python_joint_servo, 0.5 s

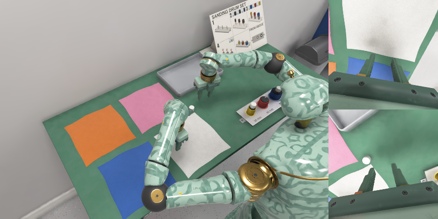R joints 126 0 -92 65 -113 116 -138, 585 38 89, -1 0 -100, -26 -97 1, 42. L joints 111 69 -70 122 154 -137 17, 459 315 82, 0 0 -100, -100 0 0, 42. Torso joints 131. Base. Camera 27 675 958, 53 -38 -76, -58 -82 0
right.servo_j([2.197, -0.003, -1.613, 1.142, -1.973, 2.030, -2.407])
right.gripper.move(0.042)
left.servo_j([1.940, 1.206, -1.219, 2.136, 2.688, -2.391, 0.298])
left.gripper.move(0.042)
torso.move(0.131)
base.move(0.000, 0.000, 0.000)

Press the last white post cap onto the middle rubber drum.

right.servo_j([2.145, -0.226, -1.659, 0.797, -1.974, 1.987, -2.515])
left.servo_j([1.940, 1.207, -1.218, 2.136, 2.688, -2.390, 0.297])
